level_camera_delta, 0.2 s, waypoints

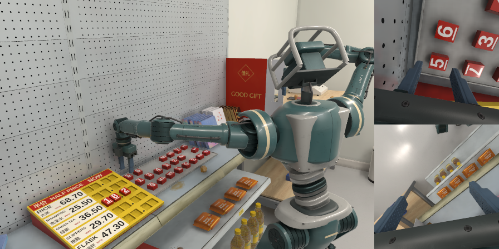R 522 299 1431, 0 100 0, -93 0 -38, 110. L -297 580 1201, 0 100 1, 80 1 -60, 50. Base. Camera 1561, -1 30 95, 100 4 0

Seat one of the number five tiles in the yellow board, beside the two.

L500504499500500500500 B500500500
